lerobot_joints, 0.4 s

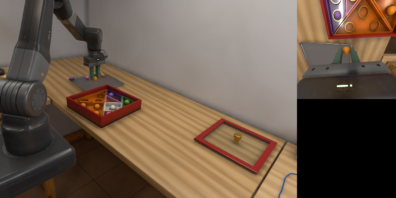R joints -37 39 85 1 56 -60, 499 251 104, 0 1 -100, -99 -12 0, 26. Torso joints 485. Base. Camera -121 -704 538, 67 59 -44, 69 -72 9
{"j1.pos": -36.9, "j2.pos": 38.7, "j3.pos": 85.4, "j4.pos": 0.6, "j5.pos": 55.6, "j6.pos": -60.4, "grip.pos": 23, "t1.pos": 484.7, "forward.pos": 0.0, "left.pos": 0.0, "turn_left.pos": 0.0}

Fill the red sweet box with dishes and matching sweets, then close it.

{"j1.pos": -31.5, "j2.pos": 36.5, "j3.pos": 92.4, "j4.pos": 0.6, "j5.pos": 51.2, "j6.pos": -73.8, "grip.pos": 21, "t1.pos": 484.7, "forward.pos": 0.0, "left.pos": -0.1, "turn_left.pos": 0.0}
